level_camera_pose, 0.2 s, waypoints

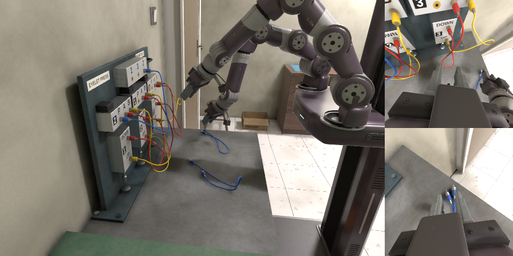R 74 514 1190, -40 77 50, 78 0 62, 28. L -22 315 991, -52 77 36, 57 1 82, 29. Base. Camera 592, 0 42 91, 100 0 0
R518628548460577550578500562028 L495579498448577536557501582029 B500500500

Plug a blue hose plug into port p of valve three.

R517630551467582546581500559019
